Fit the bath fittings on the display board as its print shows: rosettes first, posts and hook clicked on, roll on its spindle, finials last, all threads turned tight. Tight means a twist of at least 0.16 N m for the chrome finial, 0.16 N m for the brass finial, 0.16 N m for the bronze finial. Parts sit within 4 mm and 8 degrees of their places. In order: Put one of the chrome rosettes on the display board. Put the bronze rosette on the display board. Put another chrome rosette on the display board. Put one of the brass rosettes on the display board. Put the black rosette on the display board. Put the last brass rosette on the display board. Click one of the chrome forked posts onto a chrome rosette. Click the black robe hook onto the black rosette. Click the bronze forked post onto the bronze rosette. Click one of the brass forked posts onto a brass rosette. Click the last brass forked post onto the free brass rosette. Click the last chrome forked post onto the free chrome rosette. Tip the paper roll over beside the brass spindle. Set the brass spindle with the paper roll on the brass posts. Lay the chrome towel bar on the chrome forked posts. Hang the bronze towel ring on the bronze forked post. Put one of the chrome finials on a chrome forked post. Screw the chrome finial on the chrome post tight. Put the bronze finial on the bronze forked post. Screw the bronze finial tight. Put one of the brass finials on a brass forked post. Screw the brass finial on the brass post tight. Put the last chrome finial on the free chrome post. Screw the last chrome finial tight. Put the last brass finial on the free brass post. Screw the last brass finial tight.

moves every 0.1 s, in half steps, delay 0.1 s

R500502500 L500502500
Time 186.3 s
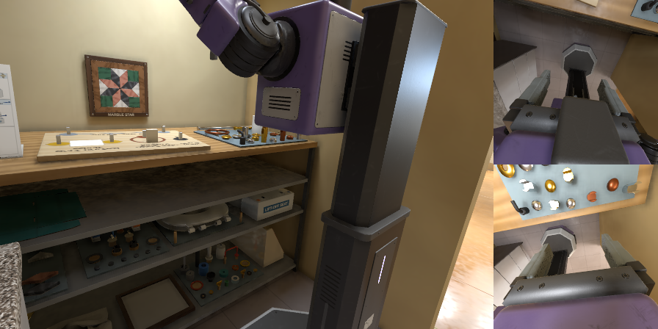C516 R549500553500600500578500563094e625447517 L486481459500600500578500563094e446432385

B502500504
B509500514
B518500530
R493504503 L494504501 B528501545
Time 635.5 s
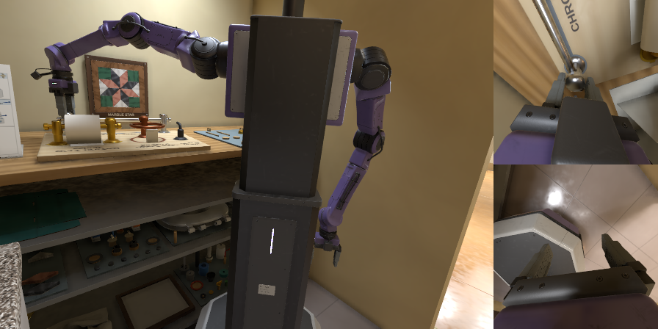C516 R594672483500600500599500490094e619537486 L326537506501600500512500401040e405460490

L500502500498352500500
L500502500498352502500
L502502500498352502500e507504519
L502502500498352502500
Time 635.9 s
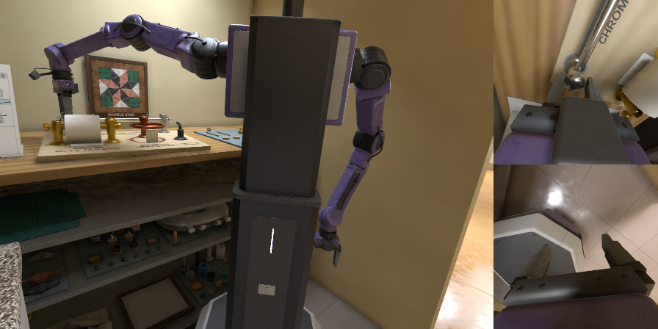C516 R594672483500600500599500490094e619537486 L326537506501600499580499440040e405461491

L500502500500352500500
L500502498500350500500
L500502498500350500500
L500502498500352500500
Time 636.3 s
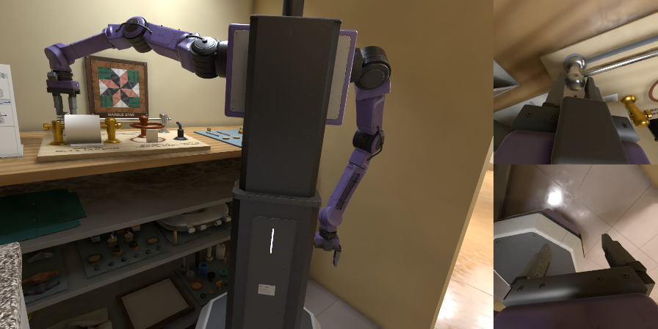C516 R594672483500600500599500490094e619537486 L326537506501600499596500527040e406462494

L500502500498352500500e504510511
L500502502498352500500
L500502500498358500500
L500502500500396502500
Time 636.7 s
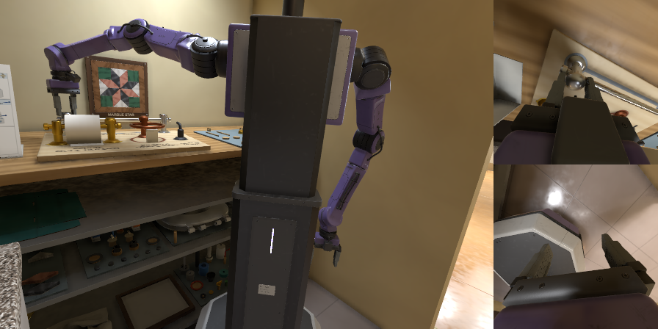C516 R594672483500600500599500490094e618537486 L326537506501600499547500588040e406463495

L502500500500448502460
L502500500500518500500
L500500500500574500500
L500500500500612498500e499500494
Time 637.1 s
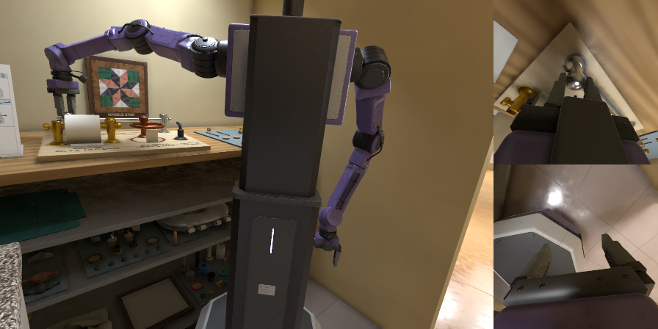C516 R594672483500600500599500490094e618537486 L326537506501600499539500592037e406463496

L500500500502628500500
L502500500502634498500
L502500500502634498500
L502500500502634498500
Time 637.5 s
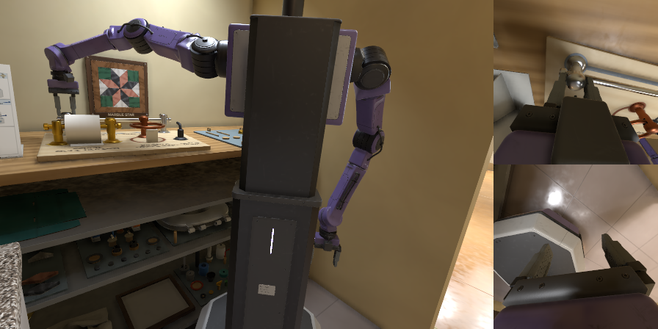C516 R594672483500600500599500490094e618537486 L326537506500600499590500545037e406462495

L502500500502634498500
L502500500502634498500e497496492
L502500500500636498500
L504500501500636498500
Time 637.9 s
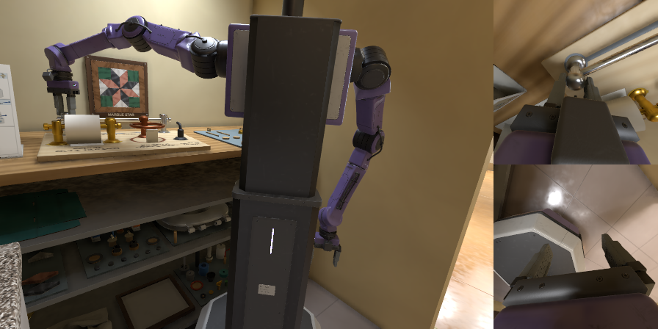C516 R594672483500600500599500490094e619537486 L325537506500600499596500473037e406461493

L504500501500636498500
L504500501500634498500
L504500501500634498500
L504500501500634498500
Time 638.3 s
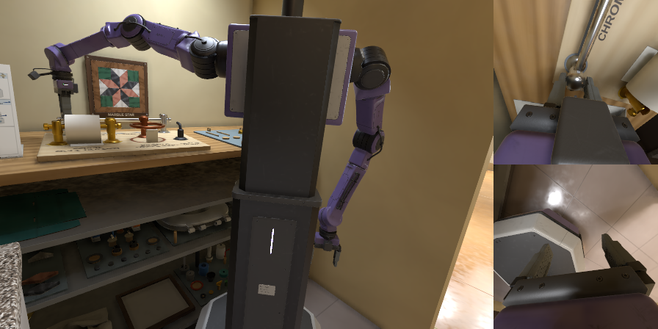C516 R594672483500600500599500490094e619537486 L325537506500600500561500421037e405460492

L504500501500628498500
L504500501500594498500
L504500499500554498500e500502500
hold
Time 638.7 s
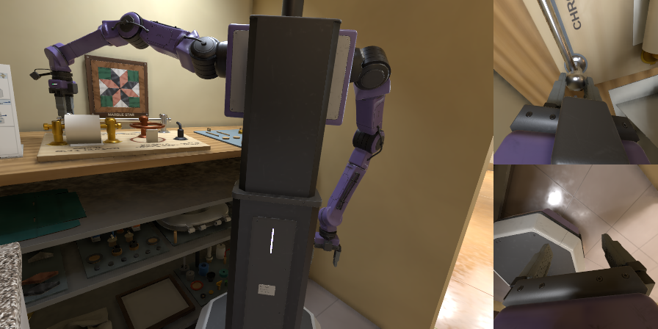C516 R594672483500600500599500490094e619537486 L325537506500600500500500400037e404459489

hold
hold
L504500499498502500500
hold
hold
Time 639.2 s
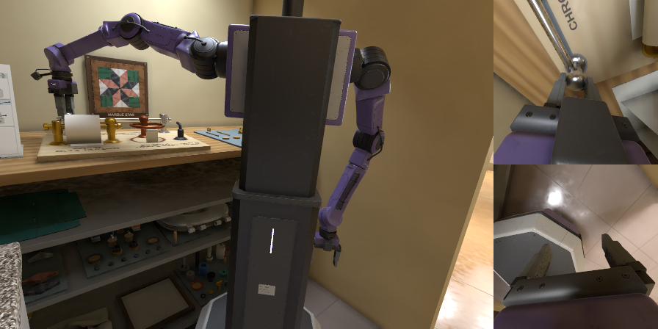C516 R594672483500600500599500490094e619537486 L325537506500600500496500400037e405460490

hold
L504500499500524498500
L504500499500542498500
L502500498500542498500
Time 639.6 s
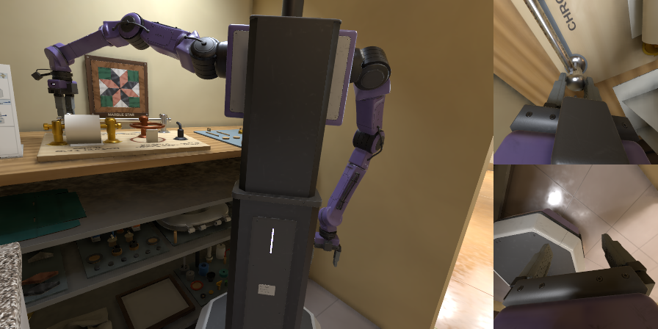C516 R594672483500600500599500490094e619537486 L325537506500600500491500400037e405460490

L502500500500528500500
hold
hold
hold
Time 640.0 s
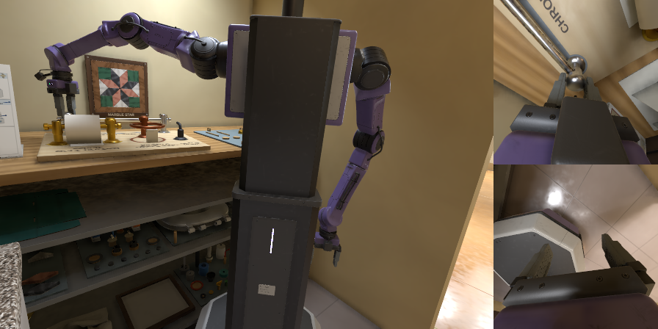C516 R594672483500600500599500490094e619537486 L326537506501600500476500403037e404460489

hold
L502500500500502500510
hold
hold
hold
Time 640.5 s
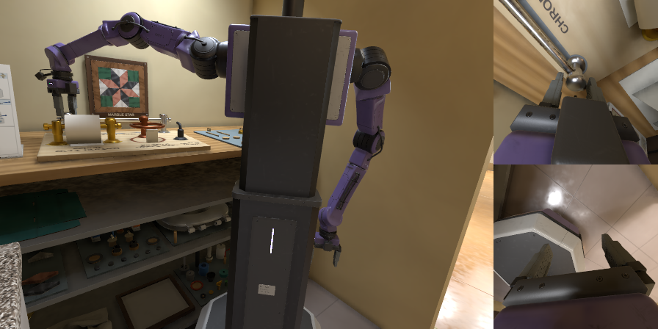C516 R594672483500600500599500490094e619537486 L326537506500600500475500403047e405459489

L502486500
L508458503
L528440518500492500500
L559440537500476498500
L591456556502462498503
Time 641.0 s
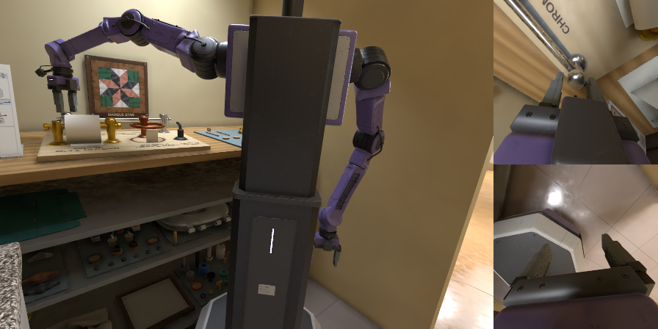C516 R594672483500600500599500490094e619537486 L327532507501600500476500403047e406456490

L613476569503454496500
L626490577503452496500
L630498580503450496500e595434558
L634502582503450496500e599444557
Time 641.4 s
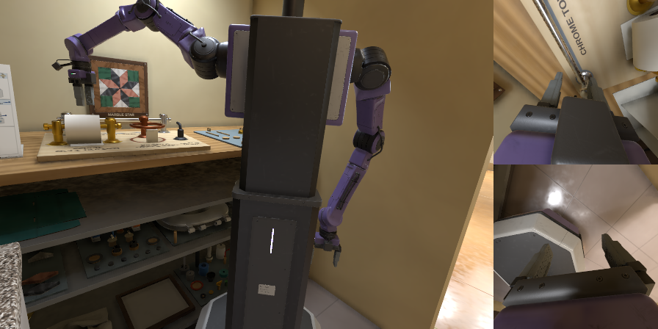C516 R594672483500600500599500490094e619537486 L345526518501600502501502400050e421439499

L634502580503450496500e599452553
L634502582503450494500e598460547
L632502582505450495500e599466541
L632502582505450495500
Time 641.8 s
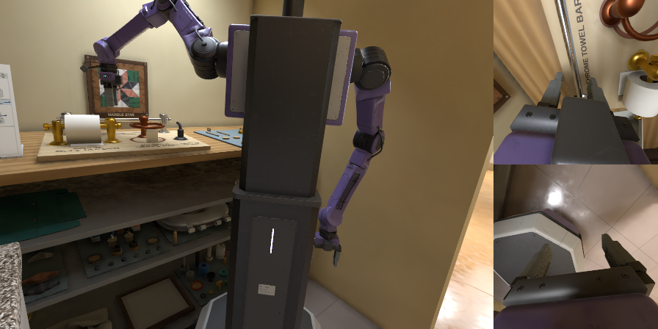C516 R594672483500600500599500490094e619537486 L366526531502600504528503404050e437432508

L632502582505450497500
L632502582503448496500
L632502582503450496500e601488525
L632502582503450494500e602494523
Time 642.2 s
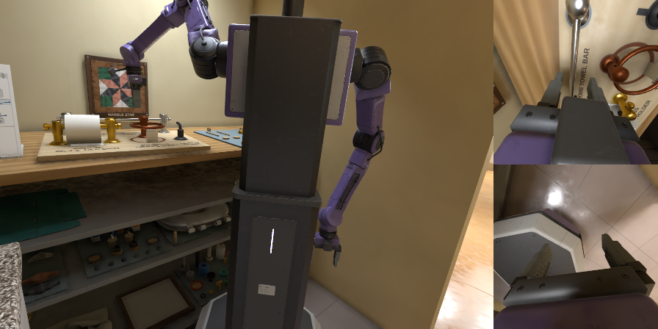C516 R594672483500600500599500490094e619537486 L386526544502600507554505416050e453428512

L630502582505450495500e600500519
L630502582505450495500
L630502582505450497500
L632500580503450496500
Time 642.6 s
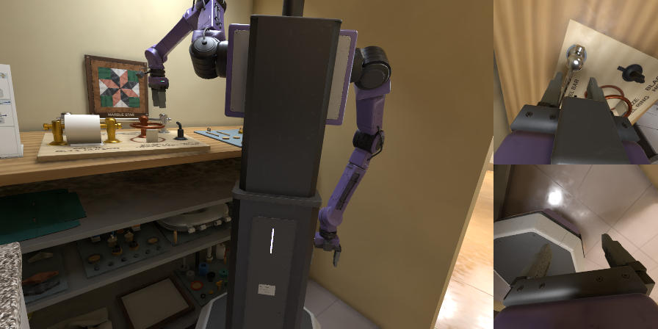C516 R594672483500600500599500490094e619537486 L407526558502600510575505434050e469429515

L630500580503450496500e594516504
L630502580503450494500
L630502582505450495500e570512494
L630502582505450497500e548502489
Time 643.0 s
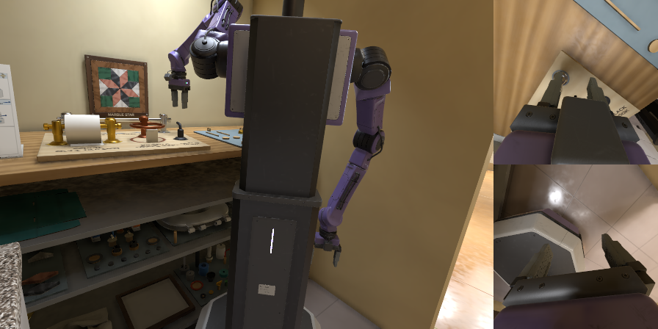C516 R594672483500600500599500490094e619537486 L425526569500599511588505454050e481431515

L630500582505450497500e532496487
L630500580505450497500e522498491
L630500580505450497500e517504496
L630500582505450497500e514510504
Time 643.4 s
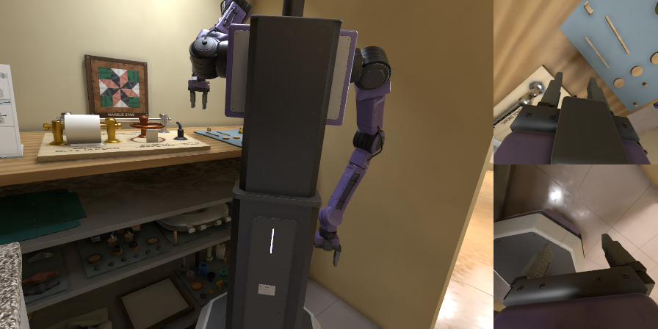C516 R594672483500600500599500490094e619537486 L448526583498599513598504483050e489431514

L630500582505450497500e512518512
L630500582505450495500e509524520
L628502581505448495500e508532525
L628500581505448495500e506542531
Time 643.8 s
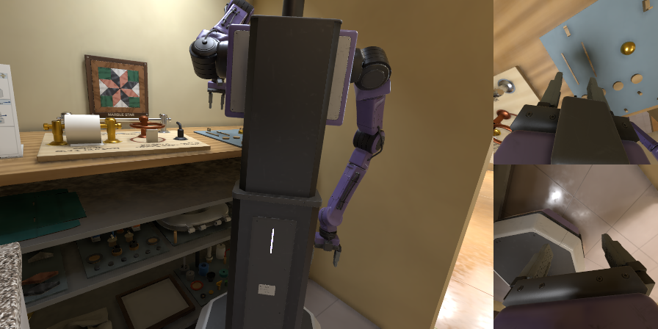C516 R594672483500600500599500490094e619537486 L466526595496599514600503506050e490434515

L628502581505448497500e504554539
L622512576505450497500e502566543
L611530569505454497500e509582546
L585558553505464497500e506584543
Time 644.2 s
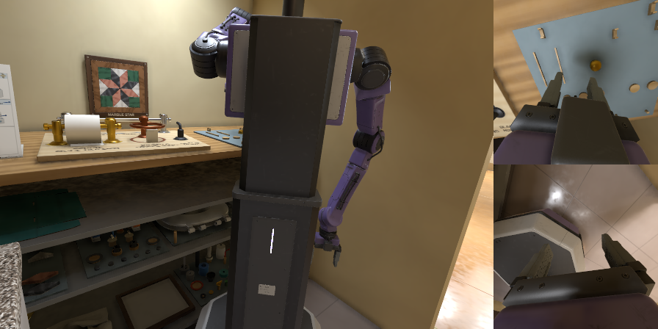C516 R594672483500600500599500490094e619537486 L488526609493599515593501537050e491445523

L556586534e500580538
L528594518502490498500
L509582507
L502558502
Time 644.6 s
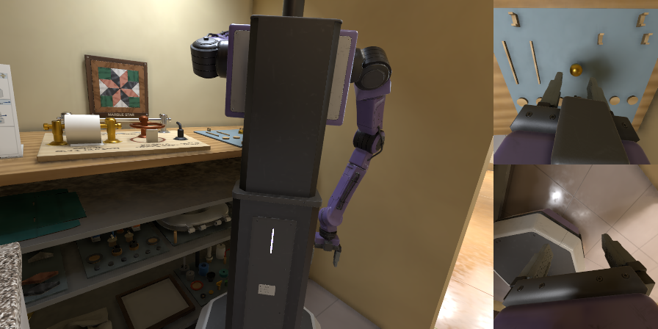C516 R594672483500600500599500490094e619537486 L497536614492599515588500548050e492455528

L500536500
L500520498
hold
hold
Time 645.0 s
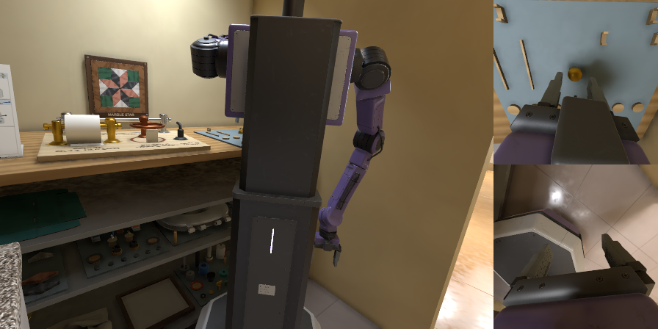C516 R594672483500600500599500490094e619537486 L498544615492599515588499548050e492459529

hold
hold
L500520502
L500538502500498502500
L500556502
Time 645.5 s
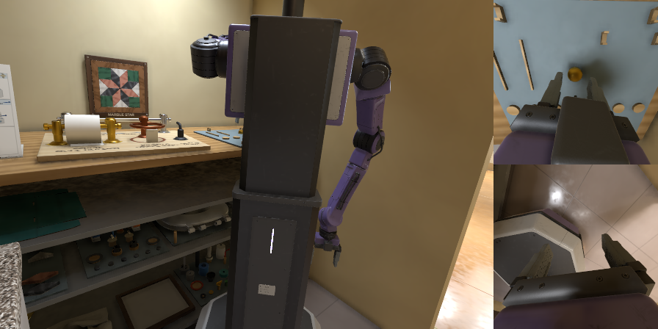C516 R594672483500600500599500490094e619537486 L498544615492599515588499548050e492459529

L500564502
L502562502
L500554500
L500538500
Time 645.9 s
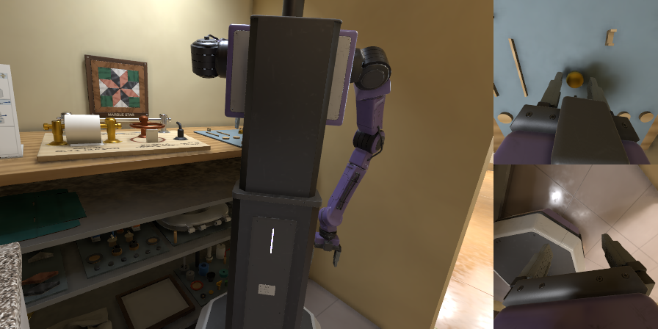C516 R594672483500600500599500490094e619537486 L498554615491598515587500549050e492467531

hold
hold
L500504500500500500460
L500502500500500500460
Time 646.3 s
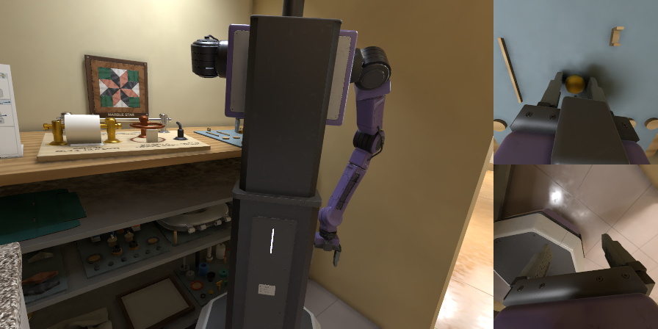C516 R594672483500600500599500490094e619537486 L498558615491598515587500549050e492469531

L500502500500500500463
hold
L500498500
L500478500
L500454500
L500438500
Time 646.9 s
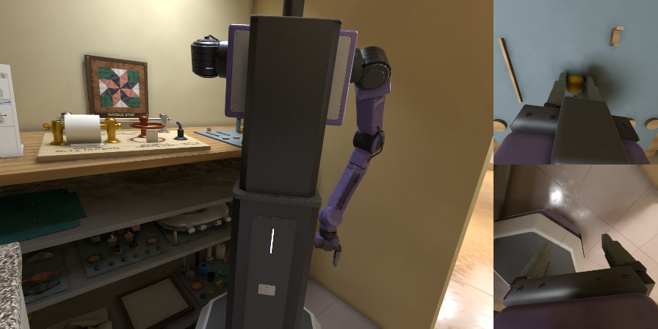C516 R594672483500600500599500490094e619537486 L498557615491598515587500549037e492468531

L500436498
L500456498
L500476500
hold
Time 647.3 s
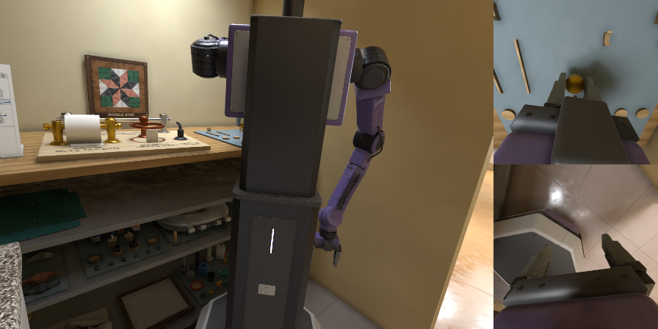C516 R594672483500600500599500490094e619537486 L498547615491598515587500549037e492461530

hold
L500500500
hold
hold
L500470500500492500500
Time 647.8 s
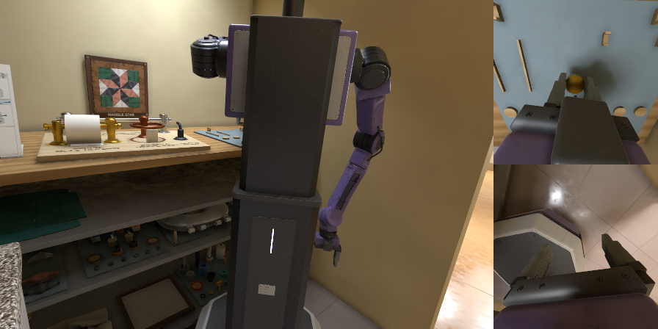C516 R594672483500600500599500490094e619537486 L498546615491598515587500549037e492461530

L500436500500484500500
L498394498500474500500
L493376491500468500500
L473380474500464500500
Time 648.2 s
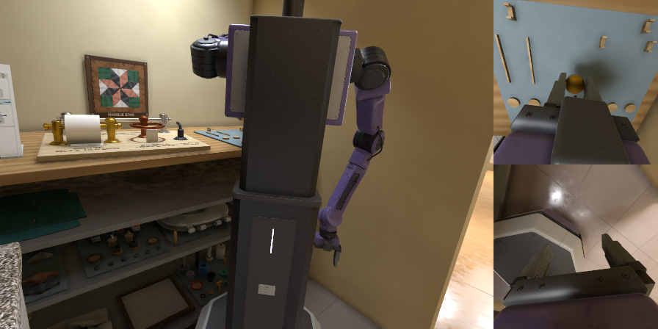C516 R594672483500600500599500490094e619537486 L498536615490598514583500556037e492457528

L448402454500462500500e488406460
L421438432500460500500
L402468413498462500500
L389490401498462500500
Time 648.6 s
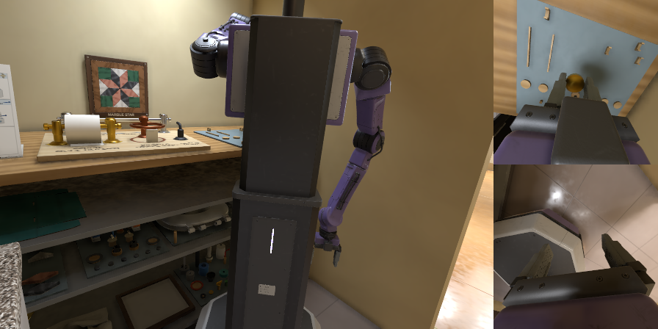C516 R594672483500600500599500490094e619537486 L488521606487598512567499574036e490440520

L386500396498462500500
L384504396498462500500
L384504396498464500500
L382502396500464500500
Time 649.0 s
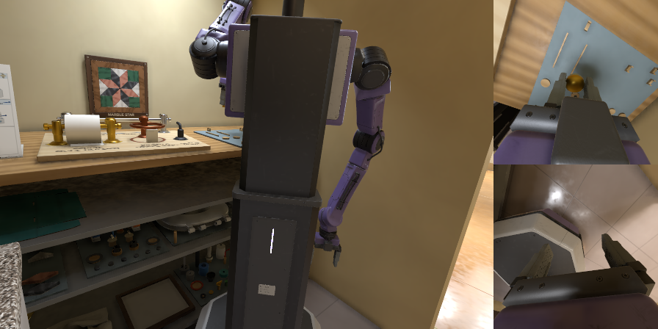C516 R594672483500600500599500490094e619537486 L472520593486598510553499585036e488431513

L384502396500464500500
L384502396500462500500
L384504396498462502500
L386504396498462502500
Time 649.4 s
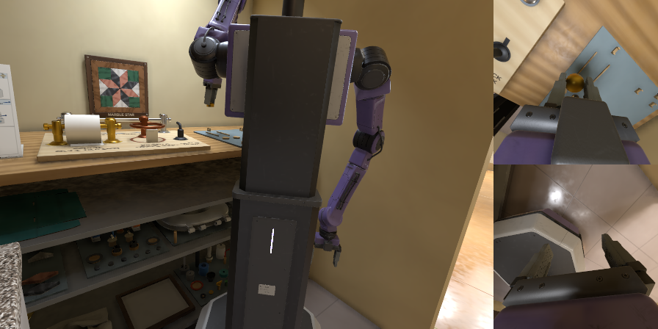C516 R594672483500600500599500490094e619537486 L451520574484599506533499595036e483421504

L386504396498464502500
L386502396500464500500e476478470
L386502394500464500500e477482474
L388502395500464500500
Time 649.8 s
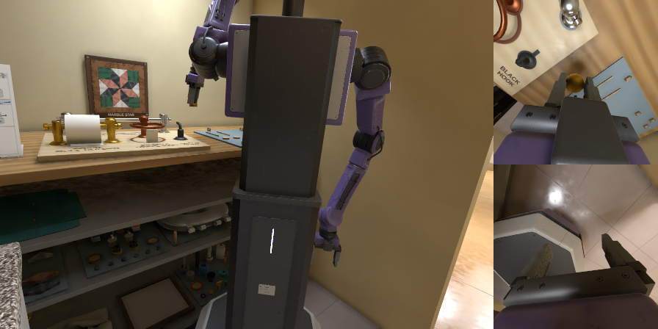C516 R594672483500600500599500490094e619537486 L435520560483599503516499599036e480418500

L390502395498462500500
L390502393498462502500
L390502393498464502500
L391502391500464502500
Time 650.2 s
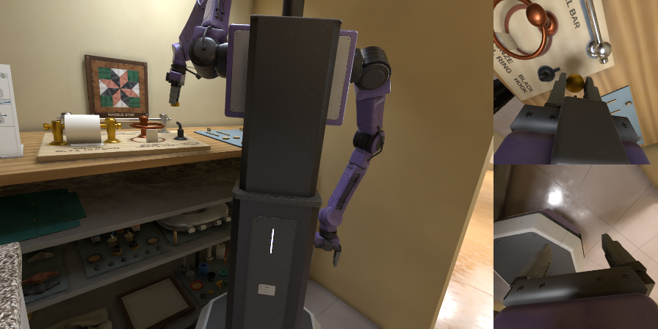C516 R594672483500600500599500490094e619537486 L416520541483599499493500600036e473415496

L393502389500464502500
L393502389500464502500
L393502389498464502500
L393502387498462500500
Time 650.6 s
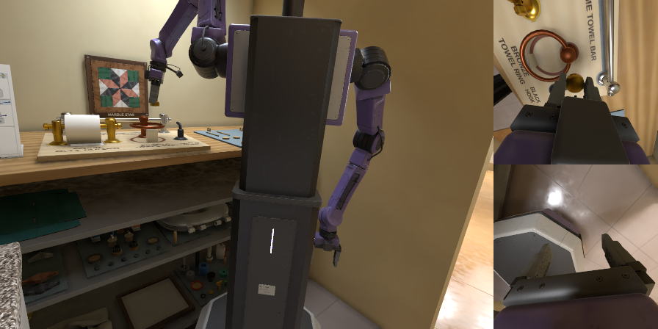C516 R594672483500600500599500490094e619537486 L399520524484599496473499596036e465414494

L395502388498462500500e447510506
L395500386500464502500e448514513
L398500384500464502500
L398500384498464502500
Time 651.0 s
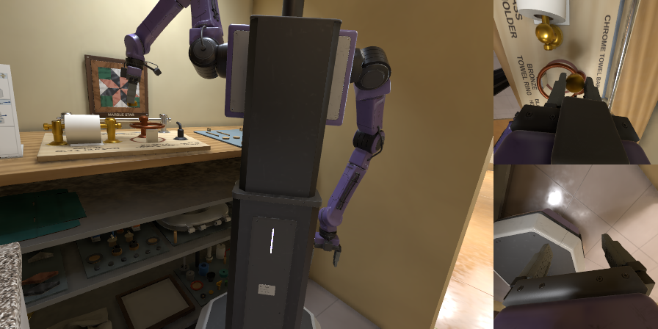C516 R594672483500600500599500490094e619537486 L385520508485599493456500590036e458415494

L400500382498464502500e430524508
L398500380498464502500e426528505
L398500380498464502500e423532501
L400500380498464502500e417538500
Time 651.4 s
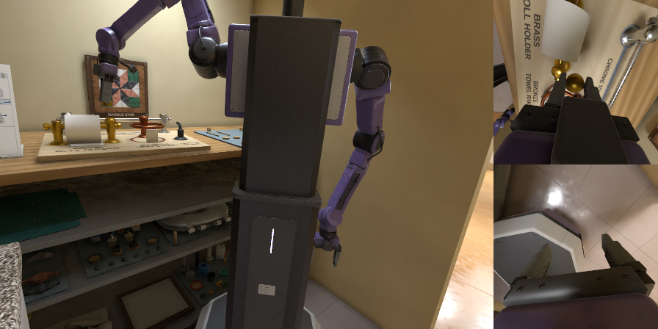C516 R594672483500600500599500490094e619537486 L367520488487599490437500578036e443419494

L402502383498464502500e414542494
L402506383500462502500e411548487
L407514387500464502500e411558487
L424538410500472502500e419560490
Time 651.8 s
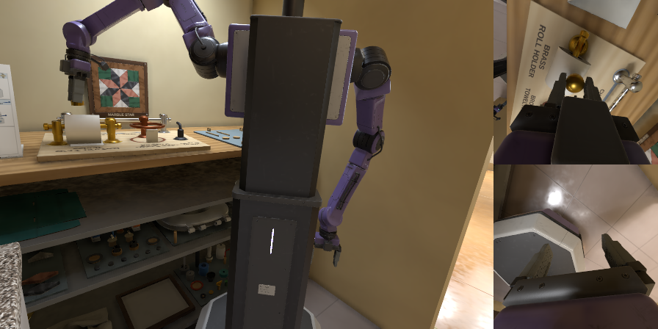C516 R594672483500600500599500490094e619537486 L354521471490599488424500565036e433424493

L445558435498482502500e432556492
L469562465
L484554484
L495536495
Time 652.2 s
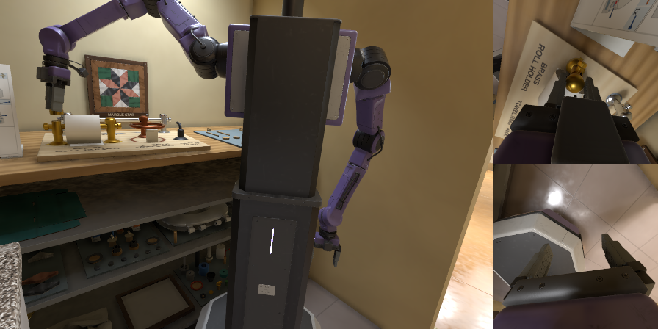C516 R594672483500600500599500490094e619537486 L345530461491599486418501557036e420434491

L500522500500500502500
L500512500
hold
hold
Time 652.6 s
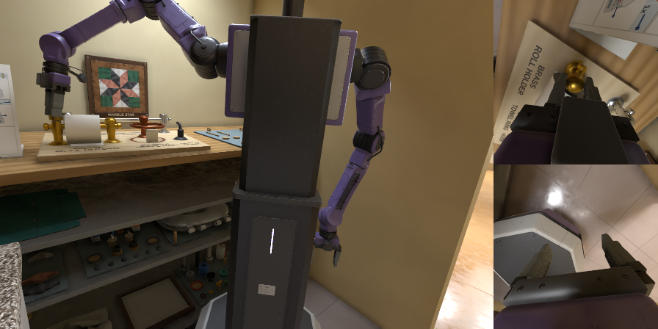C516 R594672483500600500599500490094e619537486 L345532461490598486418500557036e419435491

hold
hold
L500502502
L499504506
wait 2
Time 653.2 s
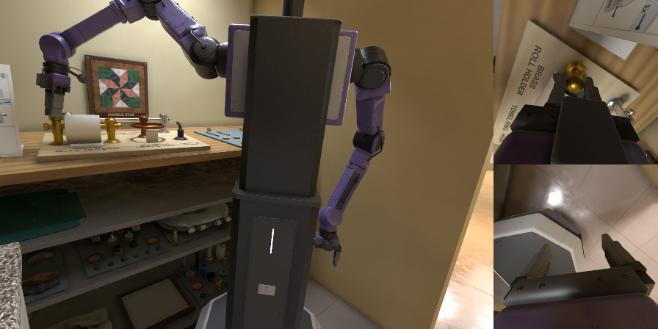C516 R594672483500600500599500490094e619537486 L345533461490598486418500557036e419435491

hold
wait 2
L500502500
L500504502
L500508502
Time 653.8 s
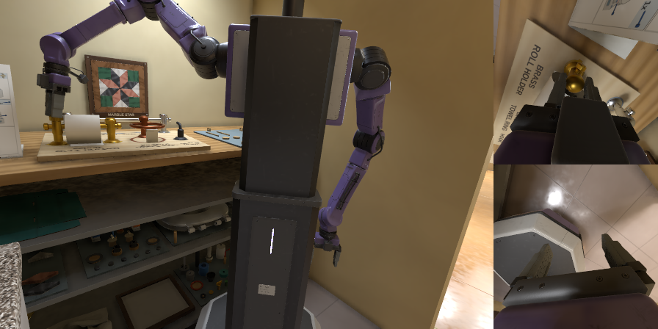C516 R594672483500600500599500490094e619537486 L345533462490598486418500557036e419435491

L500512500
L500516500
L500518500
L500520500
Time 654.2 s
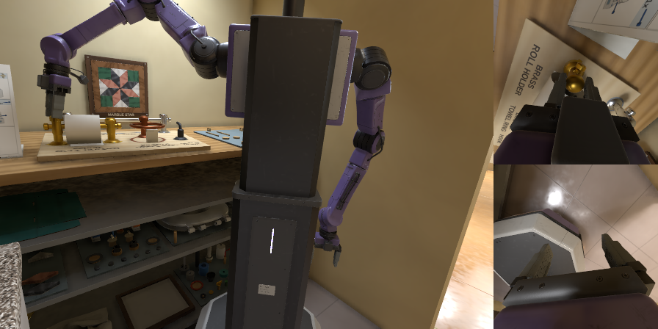C516 R594672483500600500599500490094e619537486 L345534462490598485418500557036e418436491

L498504500
hold
hold
hold
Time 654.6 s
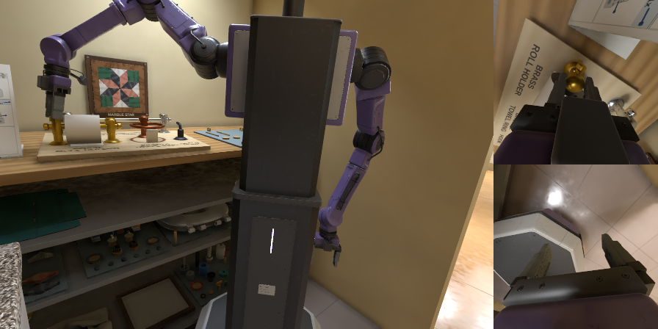C516 R594672483500600500599500490094e619537486 L345534462490598485418500557036e418436491

hold
hold
L500500500500500500510
L500500500500500500509
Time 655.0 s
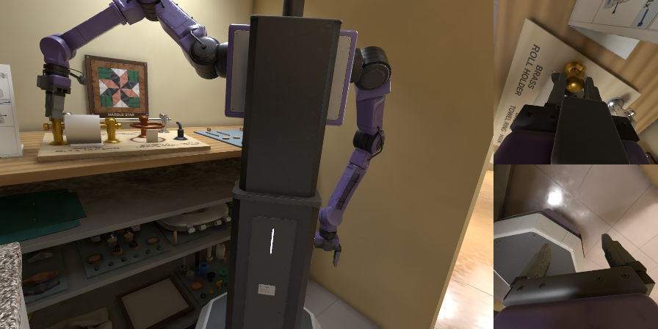C516 R594672483500600500599500490094e619537486 L345534462490598486418500557036e418436491

hold
hold
L502502500502504498500
L502504502505512497500
L502506502507520493500e494500489
